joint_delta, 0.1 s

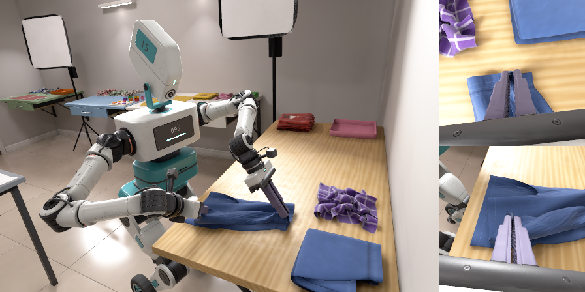R joints 64 57 -57 95 -54 82 -71, 431 -150 840, -18 77 -61, 97 25 3, 4. L joints 109 0 -114 68 -96 69 85, 644 4 827, 53 11 -84, 24 -97 2, 9. Torso joints 188. Base. Camera 1001 -646 1369, -64 67 -38, 75 66 -8

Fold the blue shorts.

R497501500500500499497496 L500502500503498498502499 B500500500
